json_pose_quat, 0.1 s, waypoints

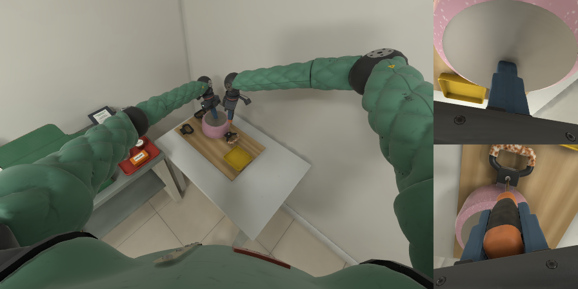R 856 -12 954, 0 0 -100, -98 22 0, 29. L 926 78 865, -28 -32 -90, 76 -65 -1, 0. Base. Head 5 53. Camera 140 6 1661, 59 5 -81, 8 -100 0
{"right": {"position": [0.856, -0.012, 0.954], "rotation": [0.000, 0.624, -0.781, -0.002], "gripper": 0.029}, "left": {"position": [0.926, 0.078, 0.865], "rotation": [0.089, 0.886, 0.409, -0.199], "gripper": 0.000}, "base": [0.000, 0.000, 0.000], "head": [0.082, 0.934]}

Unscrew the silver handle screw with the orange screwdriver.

{"right": {"position": [0.857, -0.013, 0.954], "rotation": [0.000, 0.525, -0.851, -0.002], "gripper": 0.000}, "left": {"position": [0.924, 0.078, 0.858], "rotation": [0.089, 0.886, 0.410, -0.197]}, "base": [0.000, 0.000, 0.001], "head": [0.080, 0.932]}
